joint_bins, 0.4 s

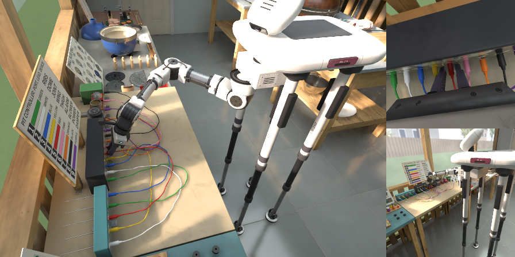R joints 46 97 -93 101 72 -69 59, 861 40 57, 49 1 -87, 1 -100 0, 23. Torso joints 602. Base. Camera 766 849 882, -25 -70 -67, -96 29 5

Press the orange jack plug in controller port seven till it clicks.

134 137 135 140 137 122 132 54 128 128 128 128
